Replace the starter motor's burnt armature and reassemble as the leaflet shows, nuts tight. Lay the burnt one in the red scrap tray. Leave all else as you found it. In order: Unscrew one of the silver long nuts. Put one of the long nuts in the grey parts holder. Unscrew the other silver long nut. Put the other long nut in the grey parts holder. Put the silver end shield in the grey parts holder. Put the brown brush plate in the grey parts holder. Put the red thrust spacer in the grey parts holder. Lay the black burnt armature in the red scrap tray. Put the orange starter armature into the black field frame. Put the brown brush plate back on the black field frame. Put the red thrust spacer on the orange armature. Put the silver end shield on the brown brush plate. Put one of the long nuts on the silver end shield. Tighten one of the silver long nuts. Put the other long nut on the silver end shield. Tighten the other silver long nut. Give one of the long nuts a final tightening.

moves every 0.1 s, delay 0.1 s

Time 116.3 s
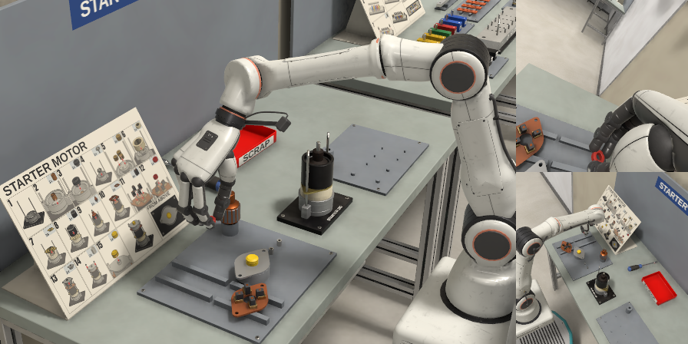C531 R478736599501600501432502427012t522549676i534581677m508584678r486561580l469560573e592648598

R499551498499488501500
R501547500499492501500
R502543501
R502532501
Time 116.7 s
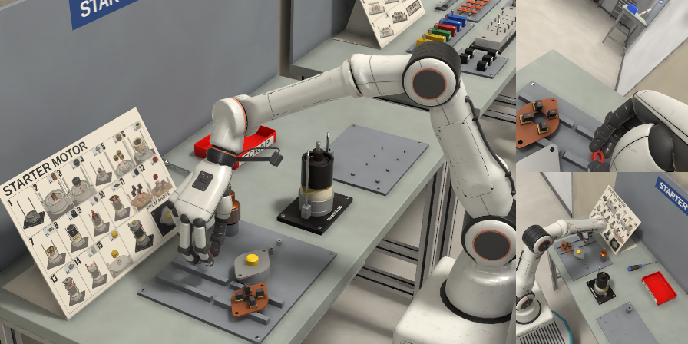C531 R477757598501600500442501418012t522549676i534581677m508584678r486561580l469560573e583652601

R502521501500500501500t499505499r500500499
R501509501t500502500m500499500
Rt500499500i500501500m500501500r499500500
Rt500499500i500502500m500502500r500500501
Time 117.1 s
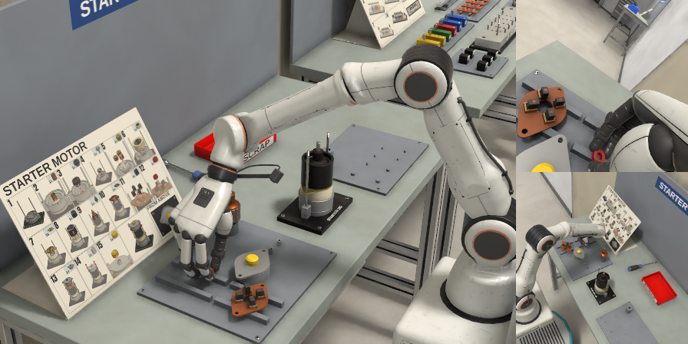C531 R477763598500600500442500418013t522548677i534581677m508584678r486561580l469560573e581653601

Rt500498500i500502500m500503500r500500501
Rt500498500i500503500m500503500r501500500
Rt500494500i500507500m500506500r500499502l500499502
Rt500493500i500510500m500506500r499500504l500500504
